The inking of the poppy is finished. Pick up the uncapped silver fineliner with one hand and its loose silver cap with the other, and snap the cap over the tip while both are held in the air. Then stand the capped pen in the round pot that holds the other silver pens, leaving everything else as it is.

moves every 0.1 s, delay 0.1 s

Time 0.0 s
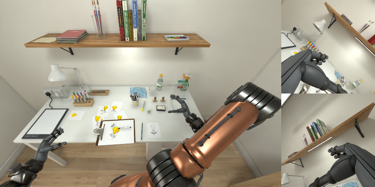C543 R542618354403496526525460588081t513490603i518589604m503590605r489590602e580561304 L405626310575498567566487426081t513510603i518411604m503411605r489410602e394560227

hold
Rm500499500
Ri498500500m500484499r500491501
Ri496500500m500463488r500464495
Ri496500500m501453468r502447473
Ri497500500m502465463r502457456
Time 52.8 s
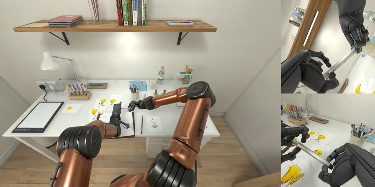C543 R476664380435573478480512597001t514527590i516544591m505537554r491535548e563582334 L458655381482561577488576436010t516478591i519447592m505463554r492464548e455584286

Lt499498499m500500505r500501504
Li498500500r500501504
L500498498m500500502r500501504
L501492491499501500500
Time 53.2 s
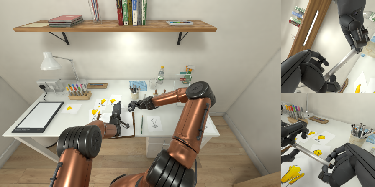C543 R476664380435573478480512597002t514527590i516544592m505538553r491536547e563582334 L458655381482561577488576436016t514481590i514441592m505464561r492466554e455584285

L501486485499503500500m500500501
L494484487497507500500
L486487492494510500500
L482489496493512500500
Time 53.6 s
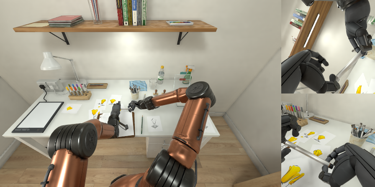C543 R476664381435573478480512597002t514527590i516544592m505538553r491536547e563582334 L457650376487564576483574435015t514480590i514441592m505464562r492466556e450575282

L483490497494512500500
L486492498495510500500
L490495499496507500500
L494497499
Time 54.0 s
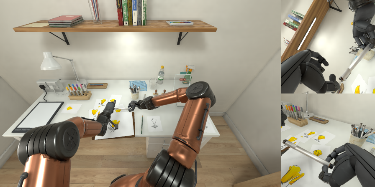C543 R476664381435573478480512597002t514527590i516544592m505538553r491536547e563582334 L451646375499571571473568432015t514480590i514441592m505464562r492466556e441571279

hold
hold
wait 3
L500500500
hold
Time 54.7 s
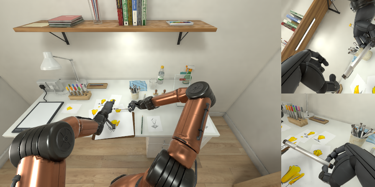C543 R476664380435573478480512597002t514527590i516544592m505538553r491536547e563582334 L450646375500571570472567432015t514480590i514441592m505464562r492466556e441571279

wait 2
R503493508503499496500
R506486516507497492500
R507480522510495489500
R508477526511494488500
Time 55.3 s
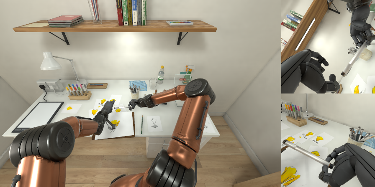C543 R478660385442579481478507597002t514527590i516544592m505538553r491536547e558574334 L450646375500571570472567432015t514480590i514441592m505464562r492466556e441571279

R509476528512494487500
R509477527512495486500
R508477525512495486500
R506477524512494487500
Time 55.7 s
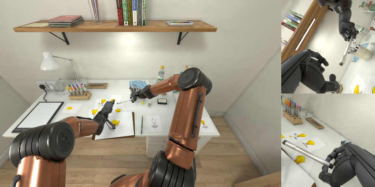C543 R482651397460591492470495595002t514527590i516544592m505538553r491536547e546561333 L450646375500571570472567432015t514480590i514441592m505464562r492466556e441571279

R505478523512494487500
R504479522511494486500
R503479522512495486500
R503478522512495486500
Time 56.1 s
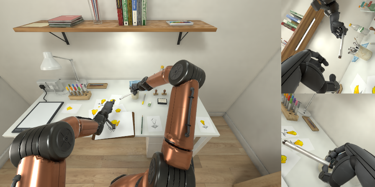C543 R485642408479598505460486591002t514527590i516544592m505538553r491536547e536554331 L450646375500571570472567432015t514480590i514441592m505464562r492466556e441571279

R503480520512494486500i501495497
R501482519512494487500
R500485518512495487500
R499486517512495486500i500495497
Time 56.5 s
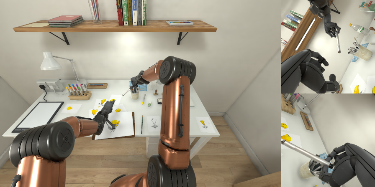C543 R487634417497598522449480584002t514527590i517544592m505538553r491536547e527551330 L450646375500571570472567432015t514480590i514441592m505464562r492466556e441571279

R499486516512494486500
R499486516512494487500
R499488516512494487500
R498490515512494486500
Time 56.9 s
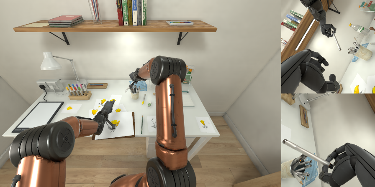C543 R487628425513591539438477575002t514527590i516544592m505538553r491536547e519550330 L450646375500571570472567432015t514480590i514441592m505464562r492466556e441571279

R497493513512495486500
R497494512512495487500e488503502
R497495512512494487500
R498495512512494486500
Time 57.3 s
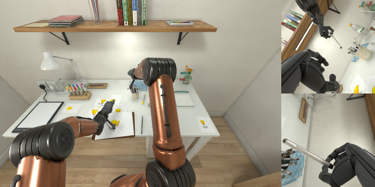C543 R487625432527579556427478565002t514527590i516544592m505538553r491536547e514552331 L450646375500571570472567432015t514480590i514441592m505464562r492466556e441571279

R496497512512494486500
R496499511512495487500
R497502510512495487500
R498503509512494487500
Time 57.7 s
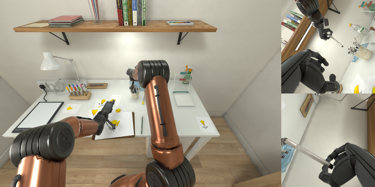C543 R485624437535561571418483555002t514527590i516544592m505538553r491536547e508555332 L450646375500571570472567432015t514480590i514441592m505464562r492466556e441571279

R497504509512494487500
R498506510511495487500
R498515509509496489500
R499524508507497493500
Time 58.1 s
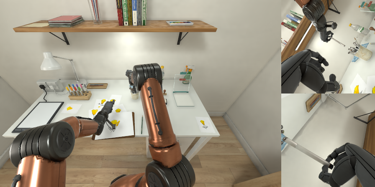C543 R485626442539541583412492546002t514527590i516544592m505538553r491536547e503561336 L450646375500571570472567432015t514480590i514441592m505464562r492466556e441571279

R501527506504498496500
R501524504501499499500
R500514502
hold
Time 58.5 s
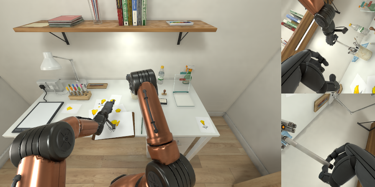C543 R485636444539535585410494543002t514527590i516544592m505538553r491536547e502568339 L450646375500571570472567432015t514480590i514441592m505464562r492466556e441571279

R500500499
hold
hold
hold
R501503500502500499500
